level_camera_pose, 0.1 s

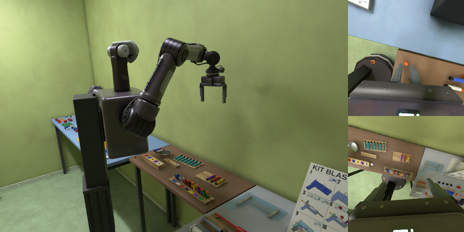R 186 254 1238, 0 100 0, 82 0 -58, 110. L -321 698 1658, 0 100 0, 70 0 71, 20. Base. Camera 741, -1 26 97, 100 5 0
R547564560500600500582500442110 L420675664500600500570500571020 B500500500

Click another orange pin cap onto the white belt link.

hold
